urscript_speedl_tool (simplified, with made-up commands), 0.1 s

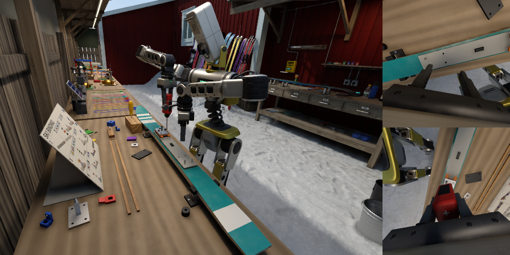R -119 234 1005, 1 100 0, -54 0 -84, 42. L -18 339 781, 0 100 0, 1 0 100, 65. Base. Camera 515, 2 36 93, 100 -6 0

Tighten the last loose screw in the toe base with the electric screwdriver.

right: speedl(in_tool([-0.005, 0.001, 0.031, 0.00, 0.00, 0.00]), a=5)
right: rq_move(182)
left: speedl(in_tool([0.000, 0.000, 0.000, 0.00, 0.00, 0.00]), a=5)
left: rq_move(104)
set_base([0.000, 0.000, 0.00])
